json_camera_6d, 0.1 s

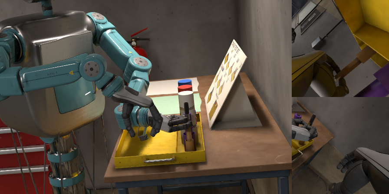R -8 94 1229, 13 96 26, 99 -10 -11, 41, tips 15 18 125, 21 75 125, 4 75 125. L 146 73 1420, 98 -14 16, -19 -22 96, 4, tips 17 -33 106, 18 -59 107, 6 -45 63. Base. Camera 595, -12 -96 -27
{"right": {"position": [-0.008, 0.094, 1.229], "rotation": [0.077, -0.272, 0.959, 0.989, -0.101, -0.108], "gripper": 0.041, "thumb": [0.015, 0.018, 0.125], "index": [0.021, 0.075, 0.125], "middle": [0.004, 0.075, 0.125]}, "left": {"position": [0.146, 0.073, 1.420], "rotation": [0.104, 0.965, 0.240, -0.185, -0.218, 0.958], "gripper": 0.004, "thumb": [0.017, -0.033, 0.106], "index": [0.018, -0.059, 0.107], "middle": [0.006, -0.045, 0.063]}, "base": [0.000, 0.000, 0.000]}

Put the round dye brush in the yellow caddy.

{"right": {"position": [-0.008, 0.094, 1.229], "rotation": [0.077, -0.272, 0.959, 0.989, -0.101, -0.108], "gripper": 0.042, "thumb": [0.015, 0.018, 0.125], "index": [0.021, 0.074, 0.125], "middle": [0.004, 0.075, 0.125]}, "left": {"position": [0.148, 0.093, 1.426], "rotation": [0.103, 0.965, 0.240, -0.184, -0.219, 0.958], "gripper": 0.002, "thumb": [0.017, -0.034, 0.106], "index": [0.018, -0.059, 0.107], "middle": [0.006, -0.045, 0.062]}, "base": [0.000, 0.000, 0.000]}
